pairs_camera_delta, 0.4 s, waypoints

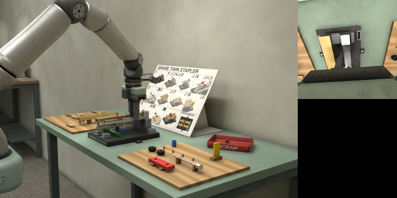R -59 70 1392, 1 99 15, 57 12 -81, 20. Base. Camera 373, 0 -99 -16

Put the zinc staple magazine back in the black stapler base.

position x=+0 y=+9 z=+1 grip=-20
